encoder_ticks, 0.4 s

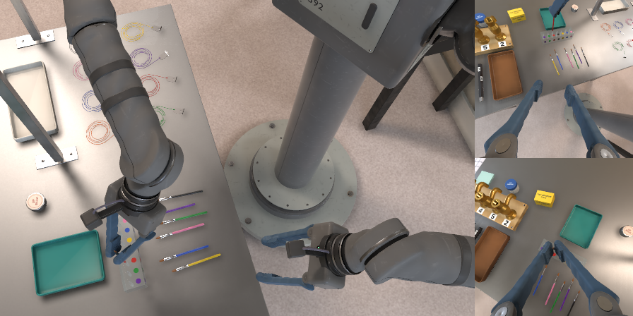R joints 92 18 -105 88 -141 78 -125, 673 -30 133, 53 3 -85, 5 -100 0, 4. L joints 51 64 -53 123 -120 73 -26, 497 191 163, 33 -51 -80, -84 -54 0, 50. Camera 683 232 1039, -31 -23 -92, -67 74 4
3098,2258,858,3051,442,2931,624,4,2625,2781,1446,3453,679,2883,1754,50

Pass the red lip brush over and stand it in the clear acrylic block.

3090,2259,855,3051,435,2925,631,0,2625,2781,1446,3453,679,2883,1754,50
